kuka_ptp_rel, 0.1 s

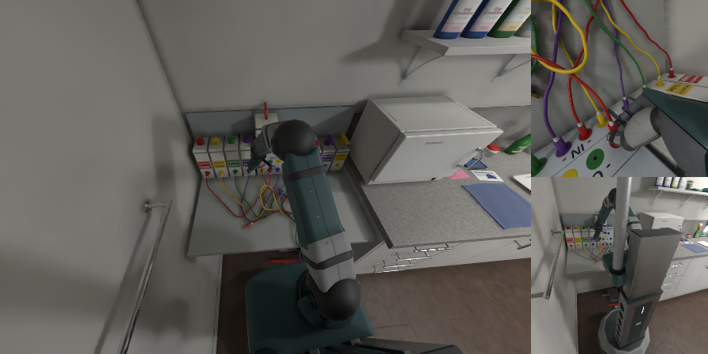R joints -9 45 92 15 -97, 694 68 964, 53 -52 -67, 7 82 -57, 3, tips 16 34 124, 17 59 127, 7 45 62. Torso joints 712. Base. Head -10 49. Camera 16 160 1661, 64 -11 -76, -17 -99 0

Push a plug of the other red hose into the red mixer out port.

GRIP(0.0)
SET_thumb({thumb_x -0.3, thumb_y 2.6, thumb_z -1.5})
SET_index({index_x 0.5, index_y -3.2, index_z -2.0})
